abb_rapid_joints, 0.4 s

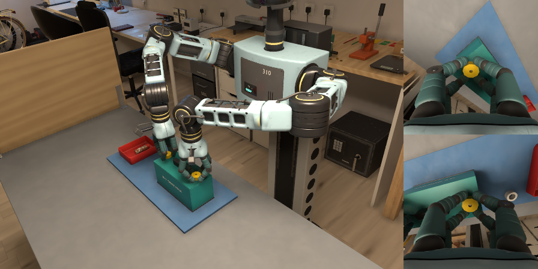R joints 117 23 -117 91 115 -74 162, 488 -77 122, 0 0 -100, -22 -98 0, 7, tips 19 -12 131, 19 11 130, -19 11 130, -19 -10 130. L joints 103 28 -100 92 101 -86 -157, 485 81 122, -1 0 -100, 77 -64 0, 7, tips 19 11 130, 19 -12 130, -19 -10 130, -19 12 131. Torso joints 670. Base. Camera 916 725 753, -49 -68 -53, -78 62 -8
T_ROB_R: MoveAbsJ [116.5,22.5,-117.5,91.1,114.8,-74.1,161.9], vmax, fine, tool0;
T_ROB_R: g_MoveTo 7.1;
T_ROB_R: Set_thumb [18.9,-12.4,130.7];
T_ROB_R: Set_index [18.6,10.9,130.1];
T_ROB_R: Set_middle [-18.6,10.9,130.5];
T_ROB_R: Set_ring [-18.6,-10.4,130.1];
T_ROB_L: MoveAbsJ [102.8,27.6,-99.9,91.9,101.4,-85.9,-157.2], vmax, fine, tool0;
T_ROB_L: g_MoveTo 7.2;
T_ROB_L: Set_thumb [19.0,11.2,130.3];
T_ROB_L: Set_index [18.6,-12.2,130.4];
T_ROB_L: Set_middle [-18.6,-10.4,129.8];
T_ROB_L: Set_ring [-18.6,12.1,130.5];
Set_torso [670.2];
Set_base [0.0,0.0,0.0];

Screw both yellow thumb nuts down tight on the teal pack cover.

T_ROB_R: MoveAbsJ [113.9,23.6,-114.1,90.9,112.1,-76.5,132.8], vmax, fine, tool0;
T_ROB_R: g_MoveTo 24.0;
T_ROB_R: Set_thumb [18.3,-19.3,131.3];
T_ROB_R: Set_index [18.6,20.0,130.9];
T_ROB_R: Set_middle [-18.6,19.1,131.3];
T_ROB_R: Set_ring [-18.6,-19.6,131.1];
T_ROB_L: MoveAbsJ [103.6,27.7,-101.0,92.3,102.1,-84.9,-127.3], vmax, fine, tool0;
T_ROB_L: g_MoveTo 22.9;
T_ROB_L: Set_thumb [19.0,19.7,130.9];
T_ROB_L: Set_index [18.6,-19.5,131.2];
T_ROB_L: Set_middle [-18.6,-19.6,130.8];
T_ROB_L: Set_ring [-18.6,19.8,131.3];
